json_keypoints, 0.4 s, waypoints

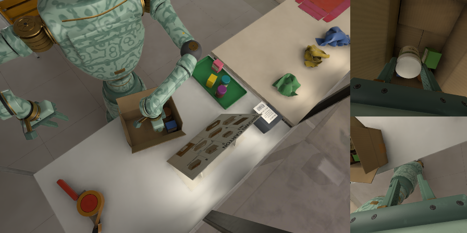R 358 -317 1042, 1 26 -97, -1 -97 -26, 40. L 504 38 896, 2 8 -100, -99 16 0, 53. Base. Camera 811 -87 1765, -32 23 -92, 50 86 5
{"right": {"points": [357.2, -348.6, 1157.4, 358.2, -288.5, 1049.3, 357.5, -346.3, 1033.8]}, "left": {"points": [502.2, 27.8, 1015.4, 468.2, 43.6, 895.6, 540.6, 32.2, 896.0]}, "base": [0.0, 0.0, 0.000]}

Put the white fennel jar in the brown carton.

{"right": {"points": [357.1, -348.2, 1157.5, 358.1, -288.0, 1049.4, 357.4, -345.9, 1033.8]}, "left": {"points": [504.7, 40.5, 966.1, 471.6, 55.9, 846.2, 542.7, 44.8, 846.8]}, "base": [0.0, -0.3, 0.001]}
